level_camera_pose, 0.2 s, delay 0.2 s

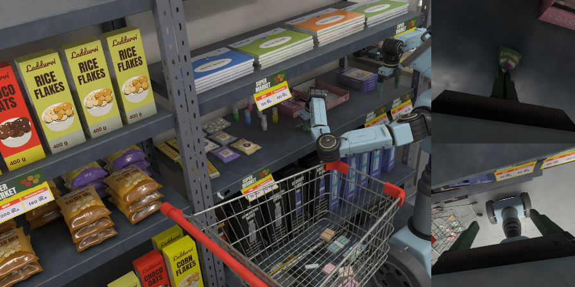R 701 892 1805, 0 100 0, 82 0 57, 110. L 315 1039 1792, -19 95 26, 82 0 57, 3. Camera 1915, -6 51 86, 99 12 0
R675723701500600500582500557110 L579760698481595526582500557003

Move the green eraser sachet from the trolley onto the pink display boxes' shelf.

L579760698481595526582500557005
